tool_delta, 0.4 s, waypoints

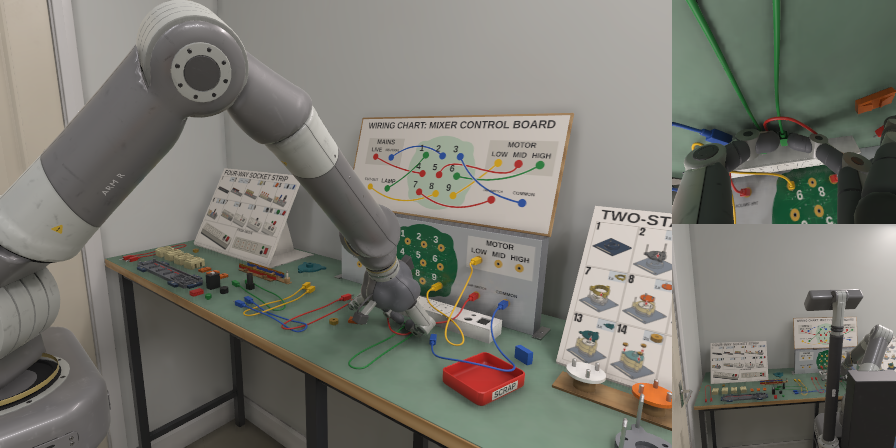R 142 406 855, 31 83 46, -67 -15 73, 9, tips 0 -18 158, 30 125 157, 0 14 160, -30 125 157. Base. Camera 416, 0 22 98, 100 1 0

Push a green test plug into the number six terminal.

R499501499500500500491t500505498i500498502m500491496r500498502 B500500500
